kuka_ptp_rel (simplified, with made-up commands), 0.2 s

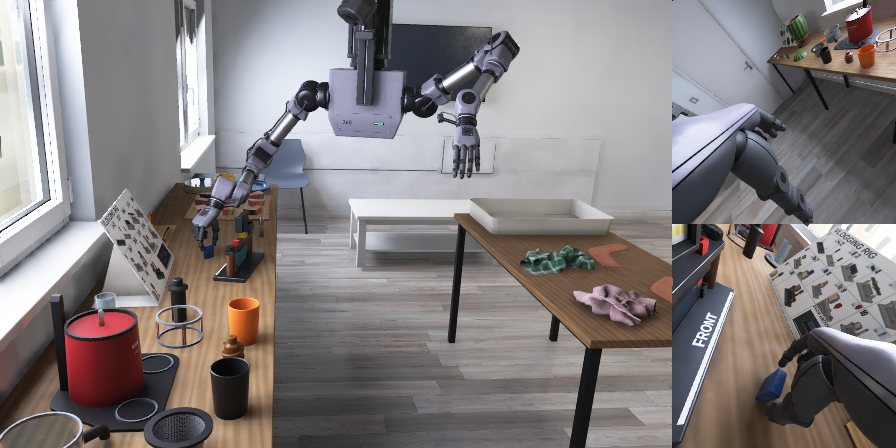R joints -19 40 97 14 -45 40, 390 -524 49, 0 -1 -100, 92 -40 0, 34, tips 15 13 124, 24 80 125, 5 43 74, -11 40 66, -27 38 60. L joints -25 133 126 52 -26 88, 517 347 406, 0 0 -100, -100 0 0, 96, tips 15 12 123, 26 -105 124, 5 -106 125, -16 -106 122, -40 -102 103. Torso joints 774. Base. Camera 2341 259 743, -95 -15 -28, -16 99 3

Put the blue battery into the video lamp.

R: GRIP(32.0)
R: SET_thumb({thumb_x 0.1, thumb_y 2.1, thumb_z 0.0})
R: SET_index({index_x 0.5, index_y -2.1, index_z 0.0})
